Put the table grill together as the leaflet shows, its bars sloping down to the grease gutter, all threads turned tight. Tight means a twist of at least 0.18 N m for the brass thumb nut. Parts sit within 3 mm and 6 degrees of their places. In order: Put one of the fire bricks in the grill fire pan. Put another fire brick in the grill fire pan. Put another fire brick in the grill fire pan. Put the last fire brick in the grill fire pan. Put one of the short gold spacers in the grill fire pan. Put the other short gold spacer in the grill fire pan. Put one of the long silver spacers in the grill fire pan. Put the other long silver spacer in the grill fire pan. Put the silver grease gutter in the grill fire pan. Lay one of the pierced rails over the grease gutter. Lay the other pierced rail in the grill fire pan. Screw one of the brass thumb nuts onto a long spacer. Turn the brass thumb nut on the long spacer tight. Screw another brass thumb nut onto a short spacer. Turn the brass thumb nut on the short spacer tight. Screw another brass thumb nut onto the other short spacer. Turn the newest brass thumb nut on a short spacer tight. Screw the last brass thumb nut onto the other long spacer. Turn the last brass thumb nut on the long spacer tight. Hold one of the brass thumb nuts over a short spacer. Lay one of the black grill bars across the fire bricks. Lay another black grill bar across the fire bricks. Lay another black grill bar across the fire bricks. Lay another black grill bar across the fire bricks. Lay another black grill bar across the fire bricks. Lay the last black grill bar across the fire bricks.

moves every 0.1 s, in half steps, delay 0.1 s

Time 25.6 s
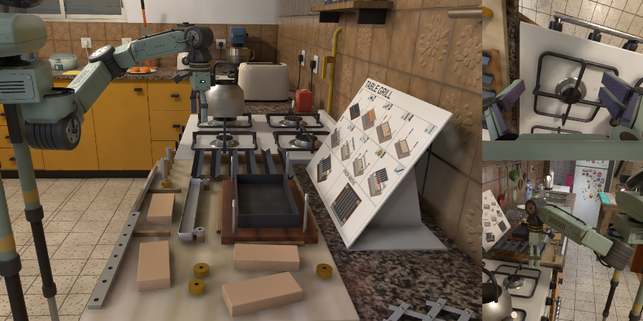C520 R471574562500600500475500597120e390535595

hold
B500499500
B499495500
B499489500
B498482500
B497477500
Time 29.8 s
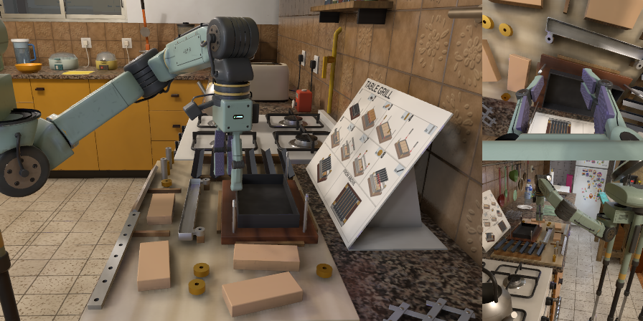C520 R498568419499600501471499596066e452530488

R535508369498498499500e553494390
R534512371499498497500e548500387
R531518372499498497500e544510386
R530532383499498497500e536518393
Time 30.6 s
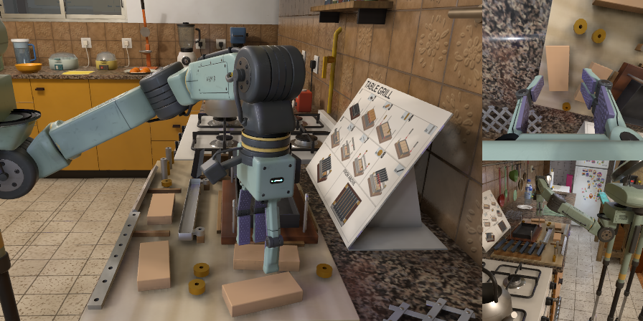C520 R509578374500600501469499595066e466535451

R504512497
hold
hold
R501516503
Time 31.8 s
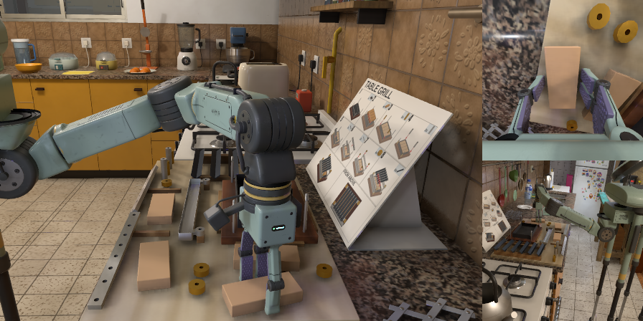C520 R510592373500600500469500595055e468541453

hold
hold
hold
hold
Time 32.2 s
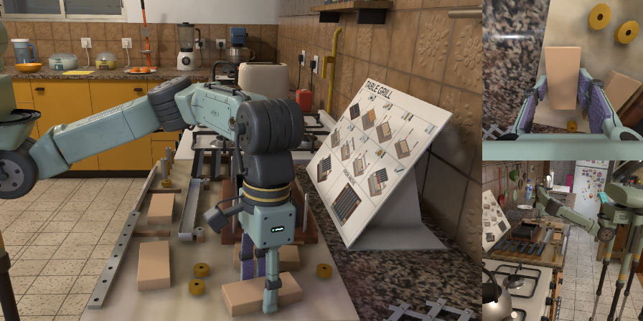C520 R510592373500600500469500595049e468540453

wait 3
R500498500
R502494501
R502480501
R500462504
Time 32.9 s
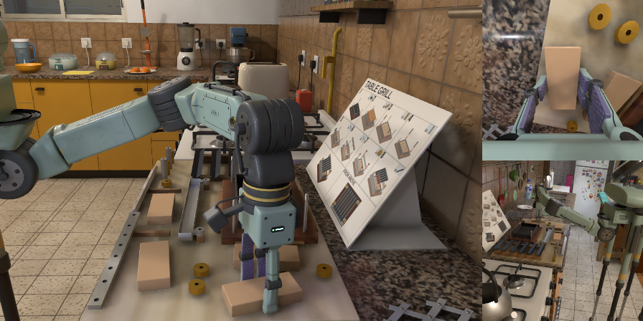C520 R510591373500600500469500595049e468540453

R501440519500502500500
R504426540500506500500
R507422569500510500500e479464541
R508426592500512500500e475466559
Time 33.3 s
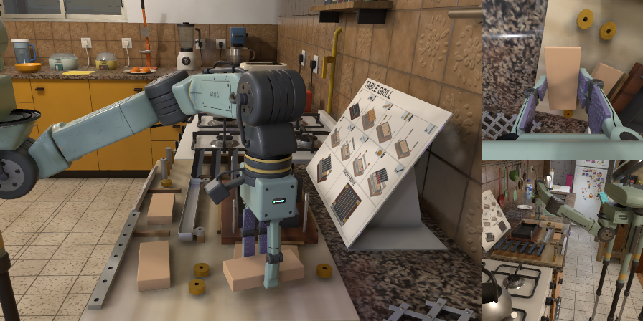C520 R510579379500600500472500596049e465535457

R509438604500514500500e473474569
R508448608502516501500e473484569
R510458614502518501500e470488570
R510466614502516501500e471494568
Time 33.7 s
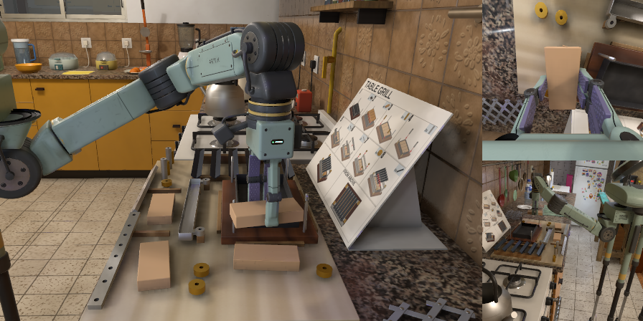C520 R512567400500600500482500598049e460530472

R510484618502516501500e471504573
R509504616499516502500e470512575
R508540592499514502500
R506564566500510500500
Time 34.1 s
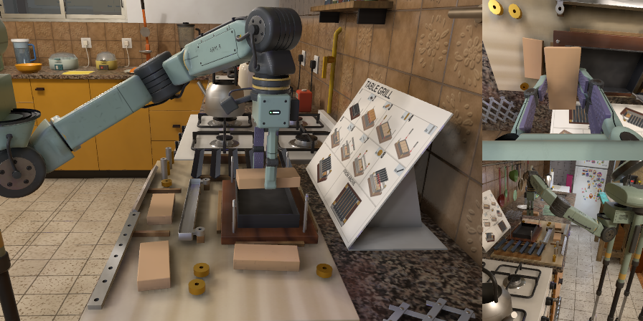C520 R514565423500600499493501600049e454533487

R503568533
R500552513502502501500
R499524502
hold
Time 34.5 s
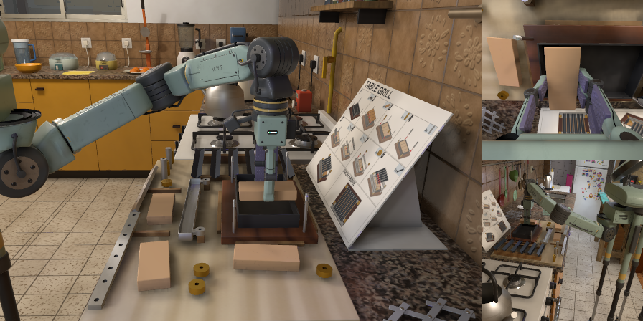C520 R515577430500600500497500600049e454539492

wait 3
R500500500
R500504500
R500508500
R500512500
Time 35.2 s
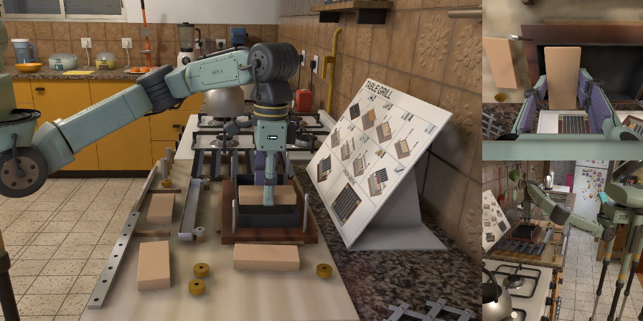C520 R515578430500600500497500600049e454539492

R500512500
R499510502
R499510502e499498502
R500510500
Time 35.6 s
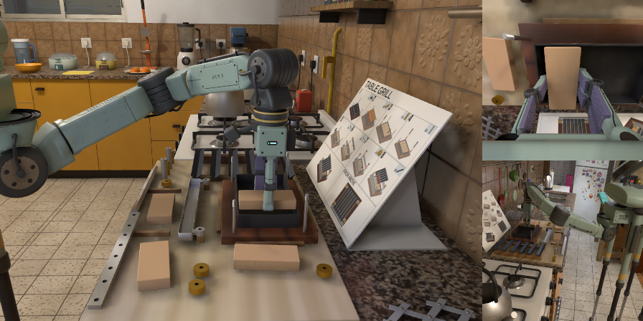C520 R515581430500600500497500600049e454541493

R500510500
hold
hold
R500498500
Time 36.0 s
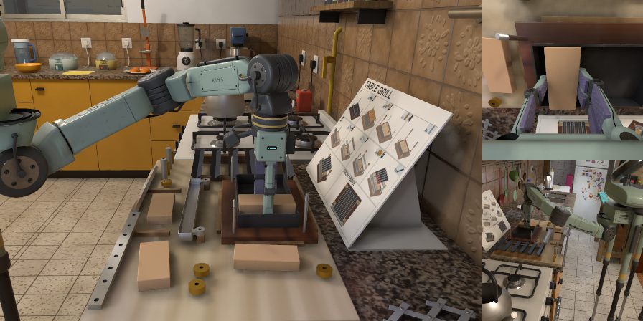C520 R515583430500600500497500600049e454541493

hold
R500500500
R500508500
R500516500
R500520500
R500518500500500500510
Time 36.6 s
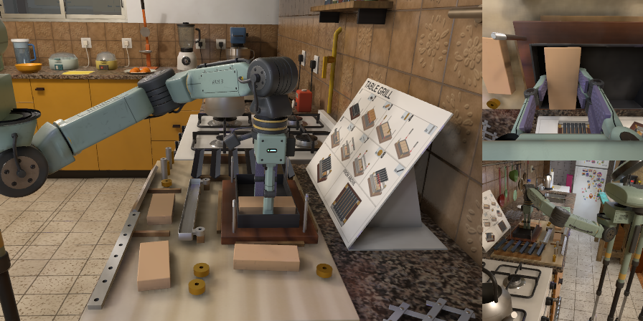C520 R515585430500600500497500600049e454542494

R500510500500500500506
hold
hold
hold
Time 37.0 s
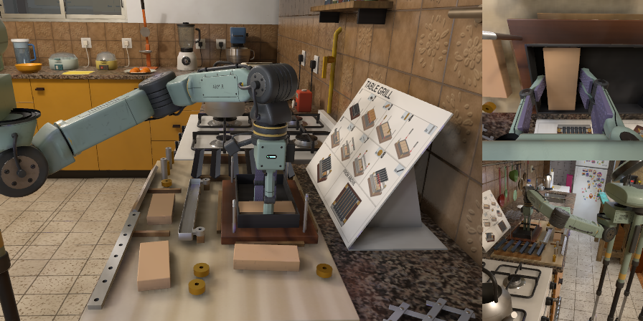C520 R515587430500600500497500600059e454543494

hold
hold
R500496500493500501500
R499490502484500501500
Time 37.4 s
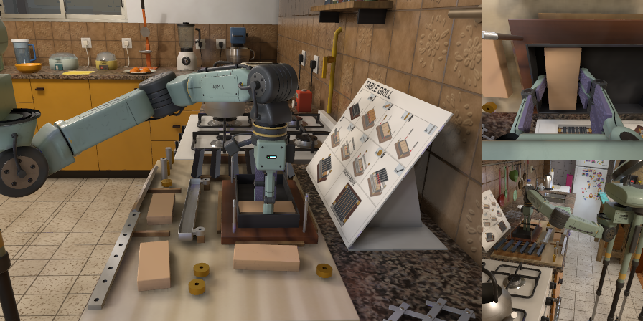C520 R515587430500600500497500600055e454544495

R500486504478500500500
R498484504476500499500e481516531
R499486502479500498500
R500486496480500499500
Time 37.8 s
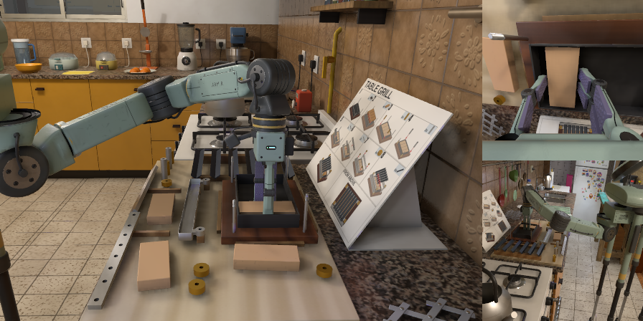C520 R515584430500599484497516599055e451547500

R500494487487500500500
R501498480
R500500475
R501498476
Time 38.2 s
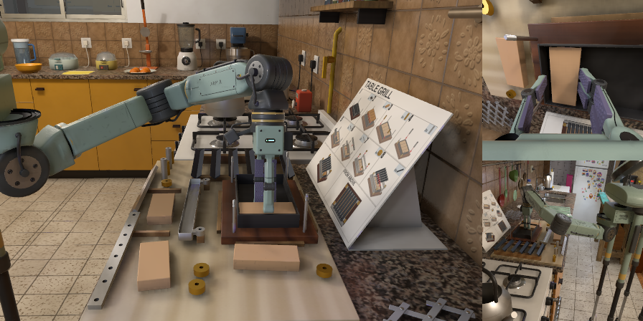C520 R515583428501597477497523597055e451549500

R500492487
R499482497500500500511
R499468493501500498500
R499460481504502500500e506468476
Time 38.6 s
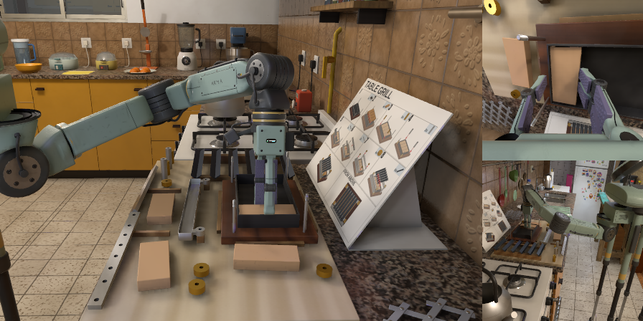C520 R515580425500597477497523597060e452547498

R497466446513504500500e522456446
R494480409521508500500e539454412
R493502388525508500500e547464394
R493518390525508500500e544476390
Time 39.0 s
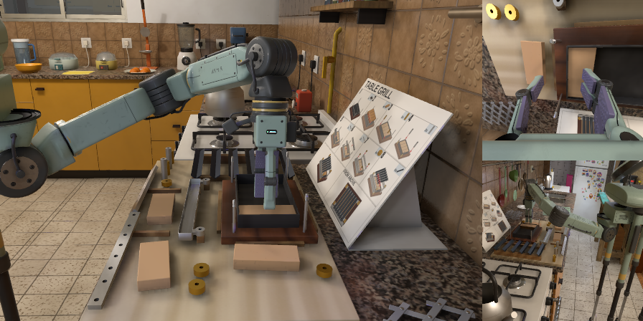C520 R514575412500599487501513599066e459539483

R495528416521506500500
R497532446512504499500
R500522479
R499512493501500498500
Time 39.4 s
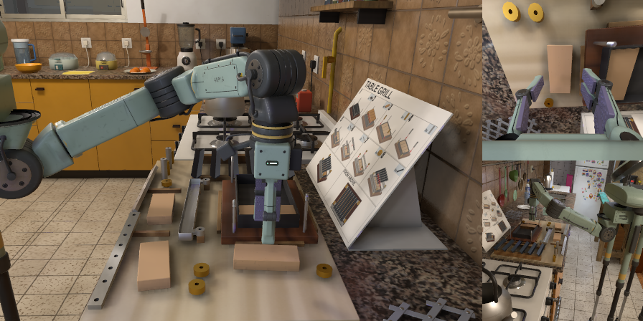C520 R513580397500600500504500600066e464538470

hold
hold
R504514500500500500491
R506530501
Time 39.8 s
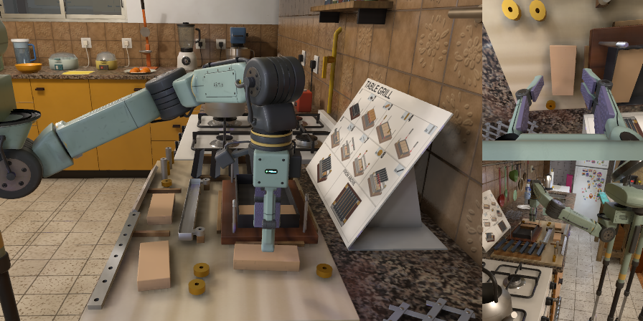C520 R513581397500600500504500600066e464539470

R506540501
R504538500
R501534498e503514506
R500528500500500500483e502508505
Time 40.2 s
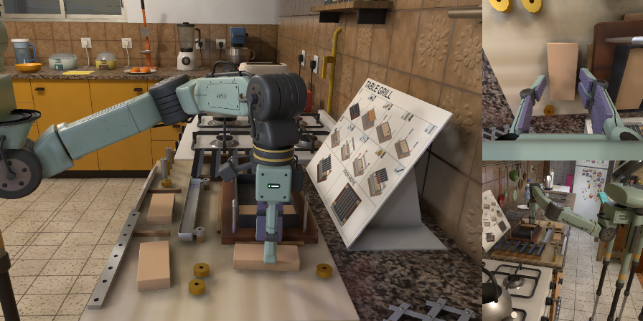C520 R514589397500600500504500600057e465543471

R500518500e500504504
Re499502502
hold
hold
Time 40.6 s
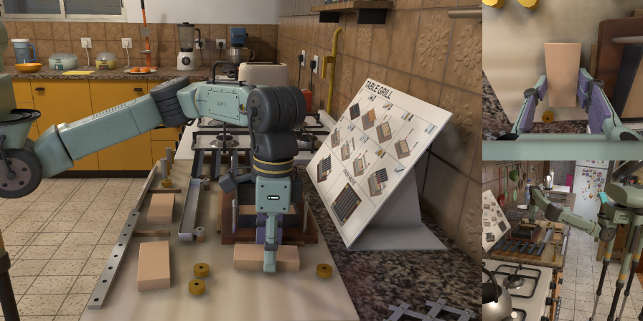C520 R514591397500600500504500600050e465543471

hold
hold
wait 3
R500496500
R500482500
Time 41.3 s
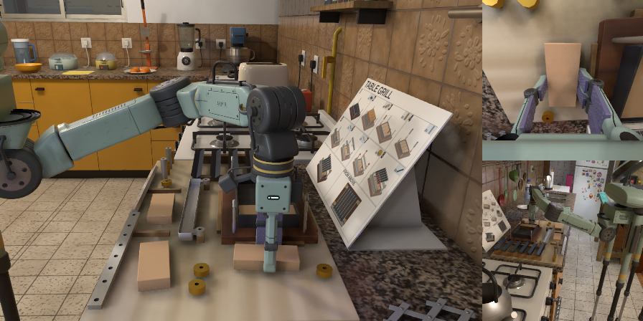C520 R514591397500600500504500600049e465543471

R499460502
R501428507
R500402518e484456496
R500394543e475450509
